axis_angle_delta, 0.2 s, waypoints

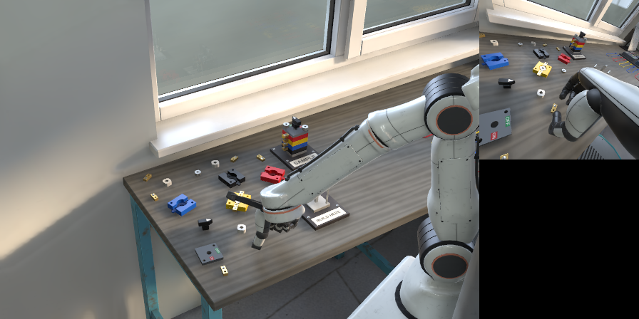R 501 104 26, 22 9 -97, 40 -92 1, 21, tips 24 37 154, 24 96 156, 9 62 106, -14 57 93, -30 55 84. Base. Camera -245 1021 1128, 54 -60 -59, -74 -67 0

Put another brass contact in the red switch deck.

position: 0.3 0.2 -0.7; thumb: -0.1 0.0 0.0; index: 0.0 0.0 0.0; middle: 0.0 0.0 0.0; ring: 0.0 0.0 0.0; little: 0.0 0.0 0.0
